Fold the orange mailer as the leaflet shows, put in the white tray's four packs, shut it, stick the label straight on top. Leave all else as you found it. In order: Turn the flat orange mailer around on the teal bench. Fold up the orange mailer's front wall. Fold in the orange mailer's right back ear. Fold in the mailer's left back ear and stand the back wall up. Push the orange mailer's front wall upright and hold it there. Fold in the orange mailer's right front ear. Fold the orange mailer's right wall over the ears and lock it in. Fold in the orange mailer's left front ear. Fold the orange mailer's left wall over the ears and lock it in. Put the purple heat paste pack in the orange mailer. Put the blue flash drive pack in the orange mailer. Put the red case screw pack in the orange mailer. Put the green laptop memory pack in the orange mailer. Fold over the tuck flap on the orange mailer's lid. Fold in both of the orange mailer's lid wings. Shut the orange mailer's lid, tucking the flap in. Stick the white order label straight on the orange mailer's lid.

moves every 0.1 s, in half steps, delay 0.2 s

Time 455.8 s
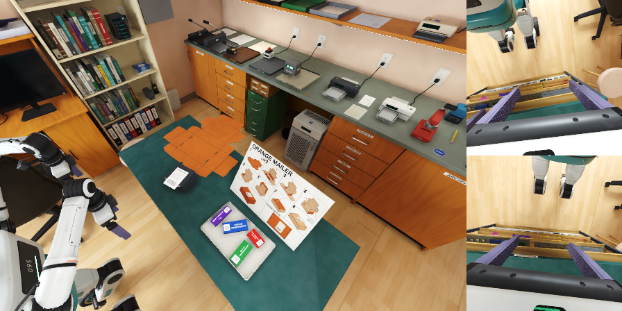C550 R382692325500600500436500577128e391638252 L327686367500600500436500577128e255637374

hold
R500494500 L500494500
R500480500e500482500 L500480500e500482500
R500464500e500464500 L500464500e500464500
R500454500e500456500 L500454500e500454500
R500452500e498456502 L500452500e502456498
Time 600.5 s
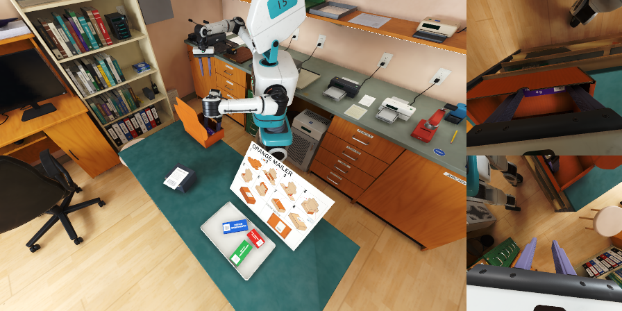C550 R451668574500600500400500499040e506610625 L458728494482597484567500426109e472634435

hold
hold
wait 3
L500474500
L500446500
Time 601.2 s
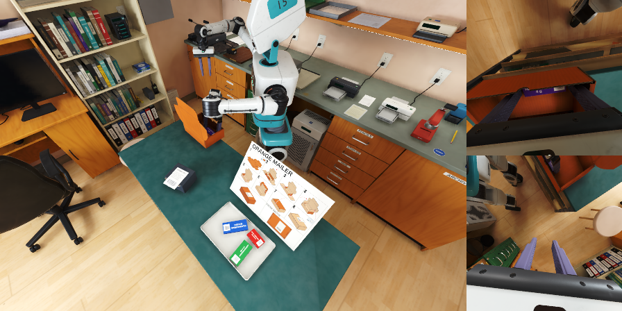C550 R451668574500600500400500499040e506610625 L458728494483597484567500426121e472634435

L504422498
L514410493
L535418484e516446475
L558436472e518452469
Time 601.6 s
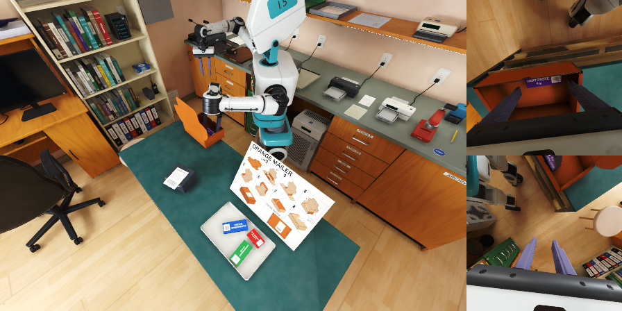C550 R451668574500600500400500499040e506610625 L459713493482597484567500426121e474626432

L577452461500496498500
L581460451500488494500
R500500500 L573474433503468488500
L560484414505448482500
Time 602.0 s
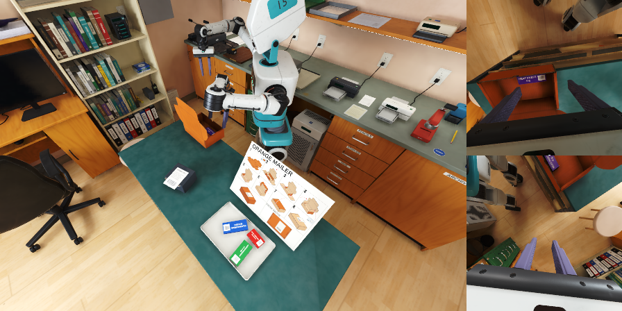C550 R451668574500600500400500499040e506611625 L476700484485598484572500430121e478617423

L545494395503440480500
L534500386501442484493e567512390
L526506381497444488500
L518510379495446492485
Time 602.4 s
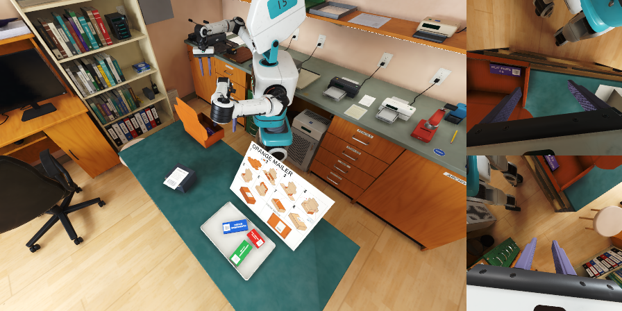C550 R451668574500600500400500499040e506611625 L485699461503599485594492466121e490619401

L512512379494446494500
L506514378494446494476
L502514378492446495500
L500516380492446495492
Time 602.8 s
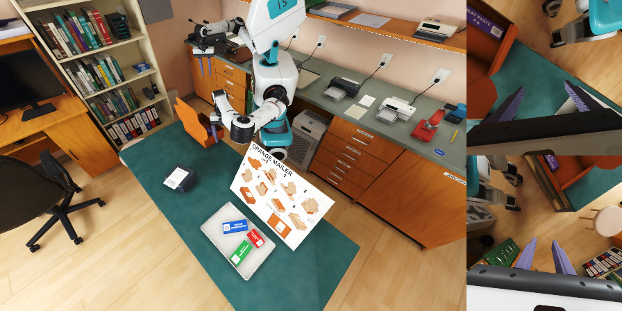C550 R451668574500600500400500499040e506611625 L487701438513598485599487500097e510626381

L498516380492444495500e583530463
L494516377490444495490
L494516377490444497500
L496518379490442495492
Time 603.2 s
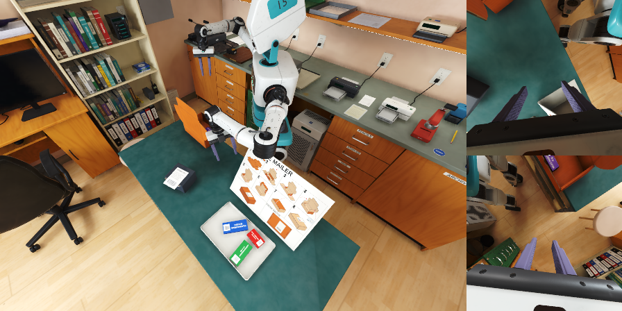C550 R451668574500600500400500499040e506610625 L486704413522597488590485541079e529633372

L496518379490442493500
L498518380490442493497
L502518378488444493500
L506518378488444493500
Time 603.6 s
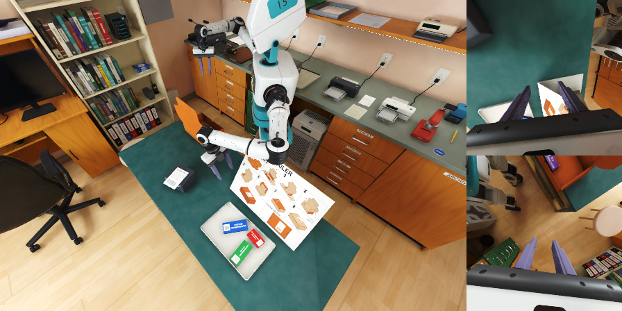C550 R451668574500600500400500499040e506610625 L486707387530595495564484575068e538638370

L508520380489446491500
L512520379487448491500
L514520379485450489500
Re502500500 L518518383485452489500e457490509
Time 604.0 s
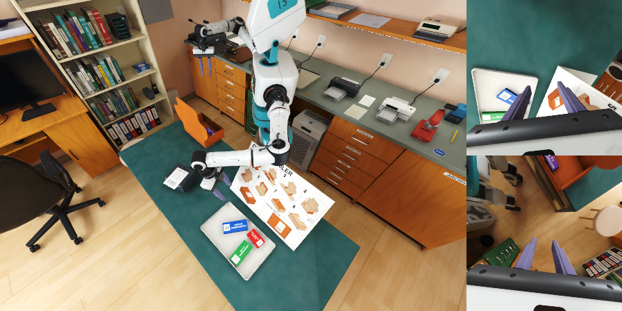C550 R451668574500600500400500499040e506610625 L487711362537593502528487595068e537638370

L519518393485458489500
L518514405485464491500
L517512425487472491500
L514508445488480493500
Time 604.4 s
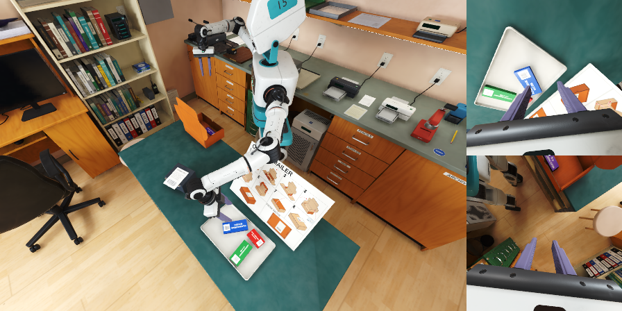C550 R451668574500600500400500499040e506610625 L492715338543590508492495600068e526637372

L506506468492490495500
hold
L500500496
hold
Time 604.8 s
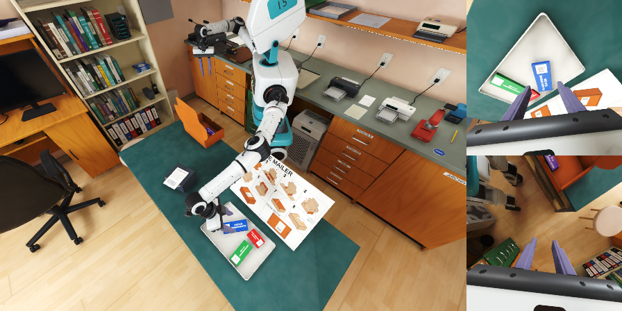C550 R451668574500600500400500499040e506610625 L493716333545589507485499599068e519639375

hold
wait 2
L500502498
hold
hold
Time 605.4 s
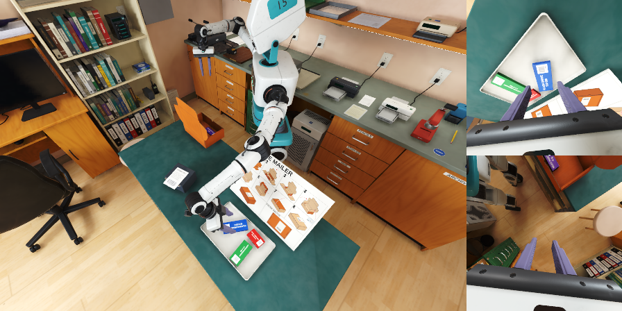C550 R451668574500600500400500499040e506610625 L493716332545589507485500599068e519639375

hold
L508522503
L514546505
L516556505
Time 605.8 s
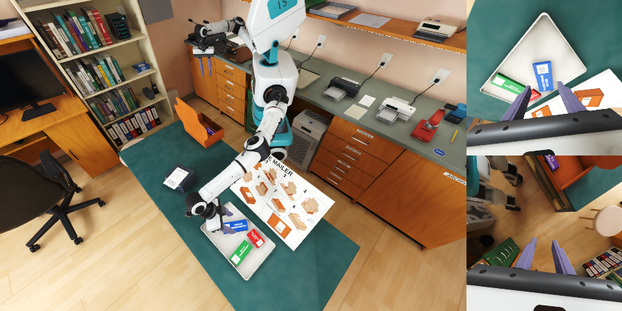C550 R451668574500600500400500499040e506610625 L494718332545589507486500599068e519640375

L514552503
L508532501
hold
L500500500
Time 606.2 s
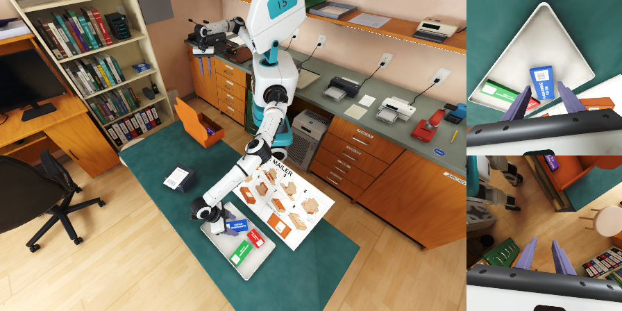C550 R451668574500600500400500499040e506610625 L497728333545589507485500599068e520643374

L500500500500500500475
hold
hold
hold
hold
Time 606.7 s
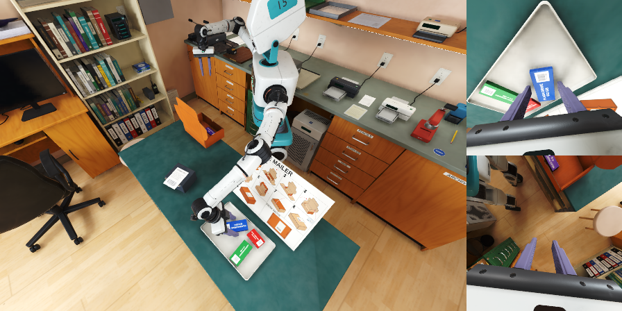C550 R451668574500600500400500499040e506610625 L496728333545589507485500599061e520643374

hold
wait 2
L496482500
L492464503500502502500
L487458519502520504500
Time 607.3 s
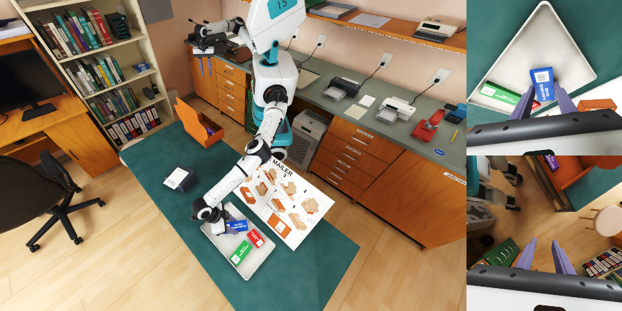C550 R451668574500600500400500499040e506610625 L496728333545589507485500599049e520643374

L481458541504538506500
L473462568505548508500
L470466590507552509500
L469470606507554509500
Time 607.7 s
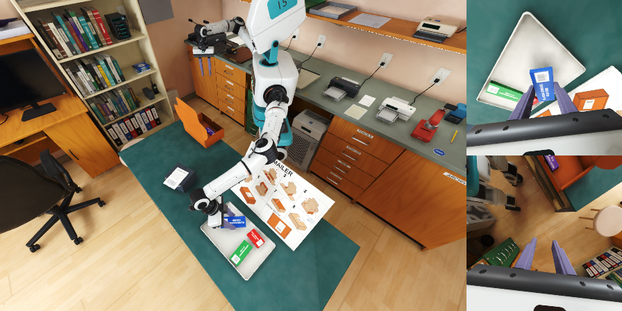C550 R451668574500600500400500499040e506610625 L493719339542591499505499600049e532638371

L468470614510552507500
L468472618510552507500
L470474620512552507500
L474476623512552505500
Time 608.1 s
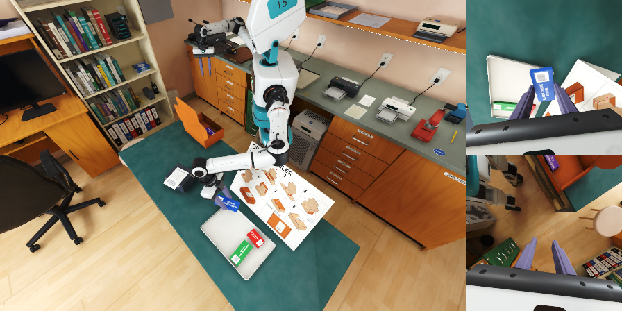C550 R451668574500600500400500499040e506610625 L485711365531594487549496587049e538639369

L478478623510554505500e474482506
L484480625510556505500e469476508
L488480627512556503500
L494482628510558503500
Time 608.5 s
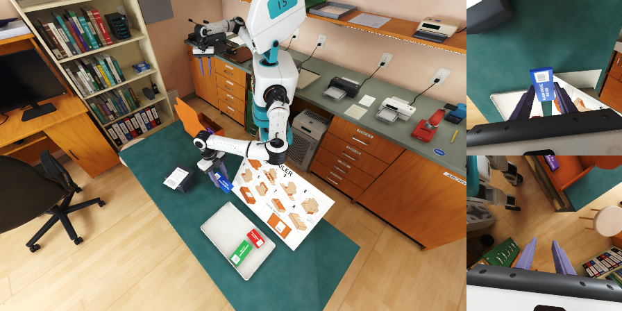C550 R451668574500600500400500499040e506610625 L480706391520596481580495560049e533635370

L498484628510560503500
L500488628510558501500
L504490629508558501500e423464537
L503492631504558502500e413460548
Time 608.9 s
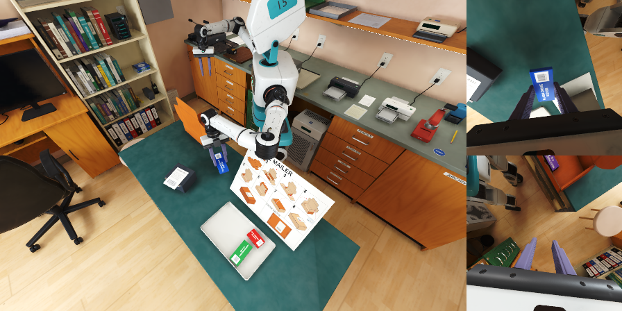C550 R451668574500600500400500499040e506610625 L479702415510597480597496526049e521630375

L503492631502556502500e404460564
L500494630500556502500e398462582
L494496630498556504500e399464598
L486498629493556508500e402468620
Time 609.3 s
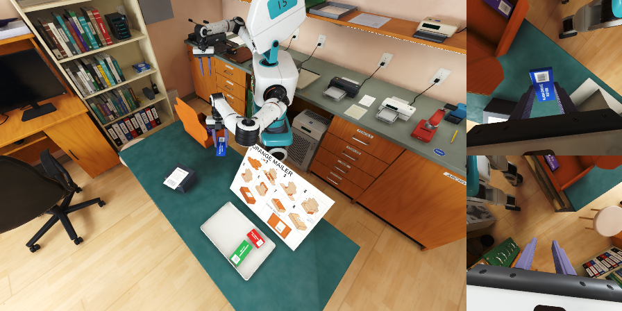C550 R451668574500600500400500499040e506610625 L479700445497598479598498478049e501621389

L478500627487558511500
L464504614479558515500
L451508599475556518500
L432514586481540515500
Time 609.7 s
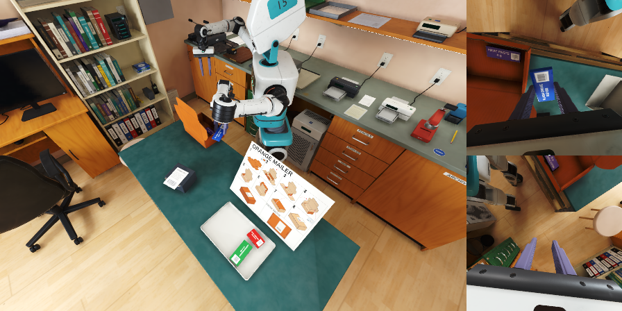C550 R451668574500600500400500499040e506610625 L475699468481595474583501444049e481615418

L413520578491518507500
L401524576
L399526576
L403530572
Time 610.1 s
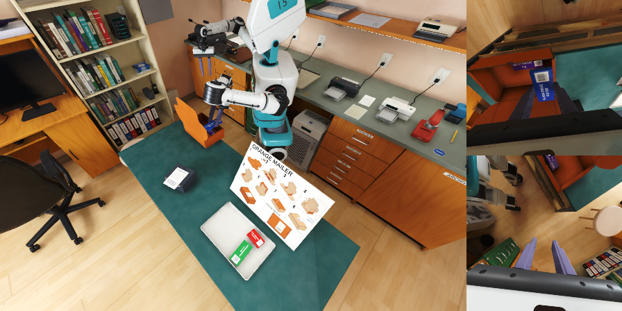C550 R451668574500600500400500499040e506610625 L458702486467589469568499426049e475618438

L409534566
L431548550
L456566533
L479578517
